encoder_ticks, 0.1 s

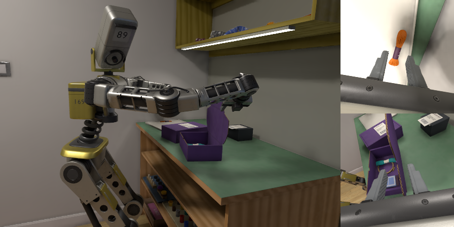R joints 85 26 -61 42 -55 93 -74, 582 -120 250, -10 84 -53, 99 11 -2, 40. L joints 101 84 -114 45 97 -81 -20, 305 723 69, -2 4 -100, -32 95 5, 35. Torso joints 359. Base. Camera 325 -1144 400, 1 99 -17, 100 0 2
3015,2345,1351,2531,1418,3104,1208,40,3203,3001,747,2561,3157,1128,1816,35,359,0,0,2048

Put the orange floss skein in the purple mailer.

3014,2346,1351,2532,1419,3103,1209,40,3114,2969,730,2513,3242,1195,1790,35,359,0,0,2048
